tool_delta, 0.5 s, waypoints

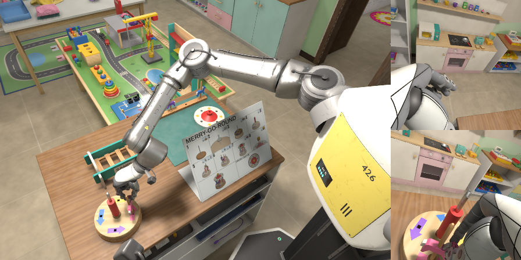R -220 863 457, 2 98 -17, -100 0 -6, 0, tips 17 39 134, 17 61 135, 7 49 68, -11 47 60. L -136 450 106, -24 67 70, 78 -30 56, 104, tips 9 10 133, 25 -112 135, 7 -113 135, -11 -113 131. Base. Camera 1009, 2 73 68, 100 -3 0

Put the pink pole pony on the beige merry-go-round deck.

R497500502497503503499t501514495i502487495m500500500r500500500 L500500500500500500500 B500500500
